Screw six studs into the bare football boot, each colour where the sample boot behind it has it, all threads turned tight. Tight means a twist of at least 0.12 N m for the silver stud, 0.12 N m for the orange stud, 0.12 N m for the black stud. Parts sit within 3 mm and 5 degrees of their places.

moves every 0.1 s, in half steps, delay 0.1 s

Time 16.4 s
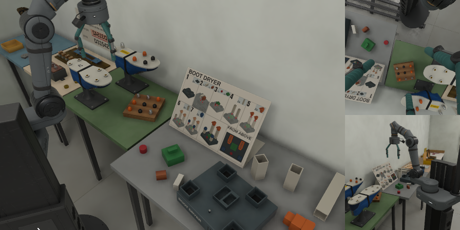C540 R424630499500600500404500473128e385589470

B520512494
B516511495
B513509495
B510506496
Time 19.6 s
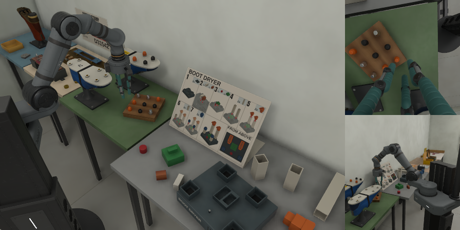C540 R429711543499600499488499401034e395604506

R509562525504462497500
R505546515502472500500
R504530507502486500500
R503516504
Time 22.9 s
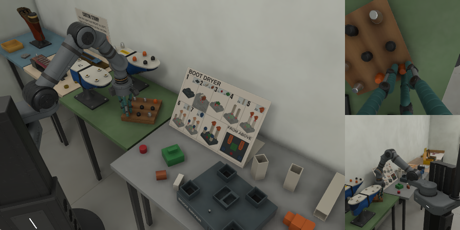C540 R428738540500600501512501401022e404617513

hold
R500502500
hold
R500500500
R500488500
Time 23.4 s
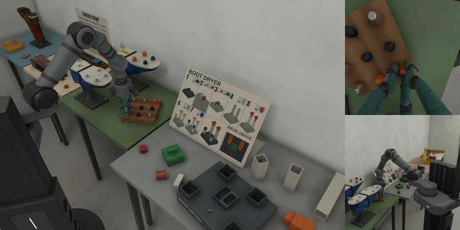C540 R428738539500600500512500401022e404617513

R500472500
R498452500500498500500
R496438501500494500500
R495420503500492500500
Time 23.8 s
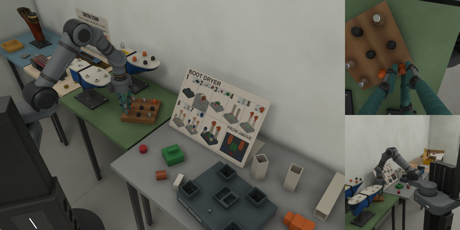C540 R428731539500600500513500401022e402613511

R493404504498490500500
R491394504498490500500
R491392506498490500500
R493392505500490502500
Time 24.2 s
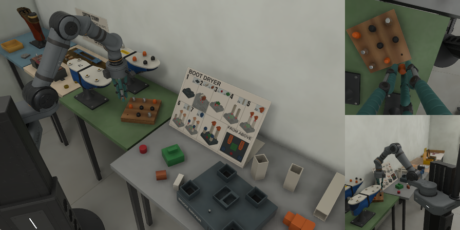C540 R426710539501600500521500402022e394603504

R491392504498490502500
R487392507498490500500
R476398513498490500500
R450422524498490500500
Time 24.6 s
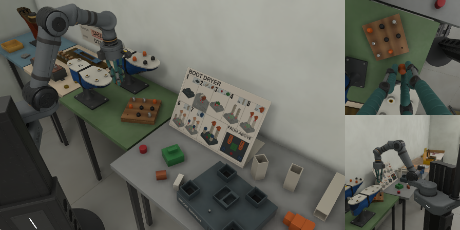C540 R424686541501600500528500404022e386597498

R424450537498490500500
R407476545498490500500
R401494546500490502500
R401502546500490502500e460494512
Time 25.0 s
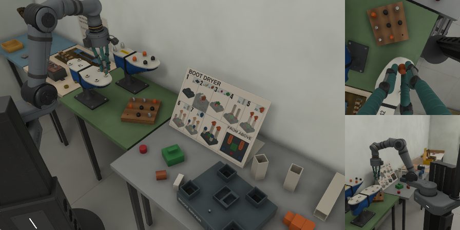C540 R406676548501600500535500406022e377593499

R405502545500490502500
R416500539500488502500
R431500532500490500500
R448500525500492500500
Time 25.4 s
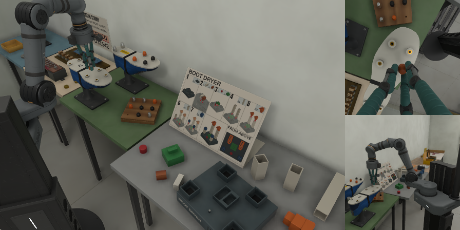C540 R387677557500600500543500410022e368592502

R465500517500492502500
R481500508
hold
hold
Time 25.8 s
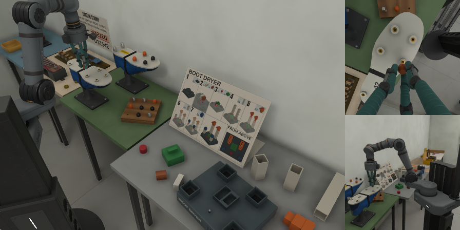C540 R380677560500600500547500412022e364592505

R502500500
hold
hold
R500508500500492500500
R500518500500486500500
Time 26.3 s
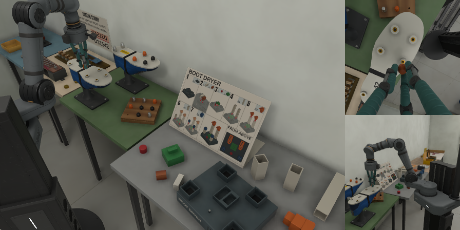C540 R380677560500600500547500411022e364592505

R498526498500484500500
R498528498502482500500
R498526498502482500500
R500524498500484500500
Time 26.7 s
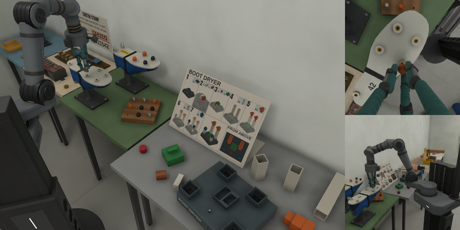C540 R380682560500600500557500418022e365593505

R500522500500490500500
R500518500
R500512500
R500508500
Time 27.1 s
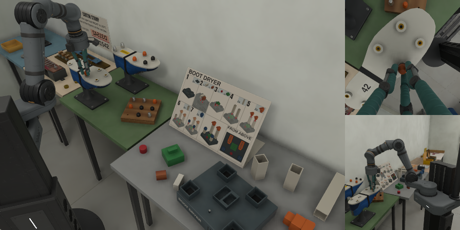C540 R380687560500600500563500422022e365593506

hold
hold
R500504500500534500500
R500504500500572500500
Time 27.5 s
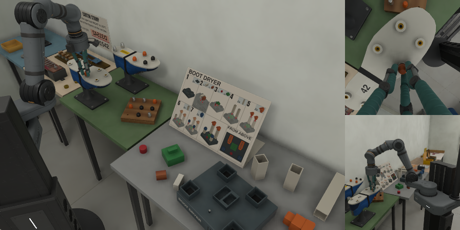C540 R380687560500600500563500422022e365593506

R500504500500594500500
R500504500500602500500
R500504500500606498500
R500504500500606498500
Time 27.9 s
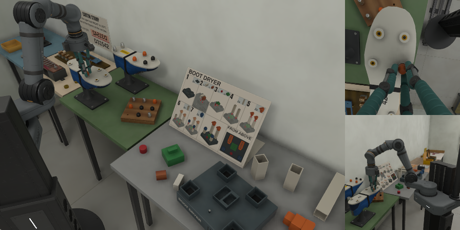C540 R380687560500600500505500400022e364593507

R500504500500606500500
R500504500500608500500
R500504500500608500500
R500504500500608500500
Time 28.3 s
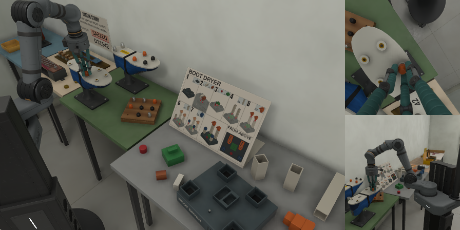C540 R380687560500600500433500426022e362592508

R500504500500608500500
R500504500500608500500
R500504500500606500500
R500502500500606500500
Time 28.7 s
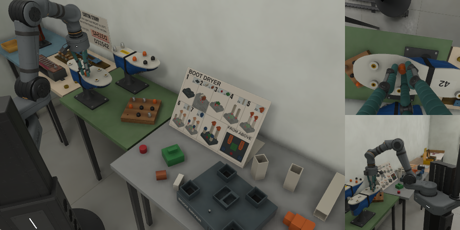C540 R380687560500600500400500497022e359592509

R500502500500608498500
R500502500500608498500e493500504
R500502500500606500500
R500502500500608500500
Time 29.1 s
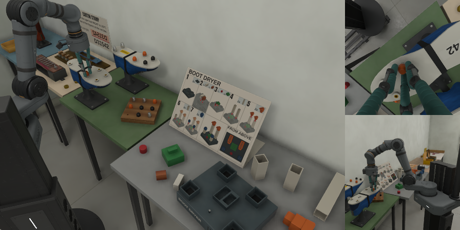C540 R380687560500600500427500569022e357592510

R500502498500608500500
R500502498500608500500
R500502498500606498500
R498502498500606498500
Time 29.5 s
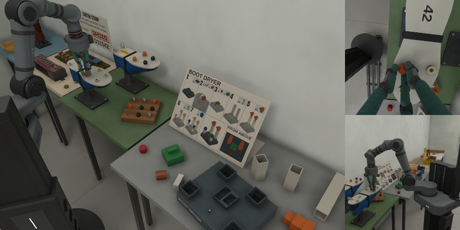C540 R380687560500600500499500600022e354592511

R498502498500608500500
R498502498500608500500
R498502498498608500500
R498502498498606500500
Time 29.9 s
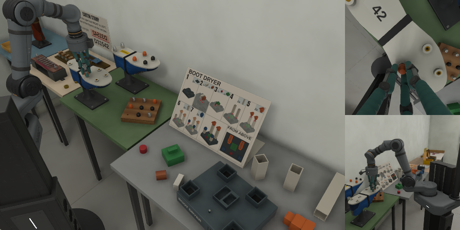C540 R380687560500600501570500571022e351592513

R498502498500608498500
R498502498500608498500
R498502498498606500500
R498502498498604500500
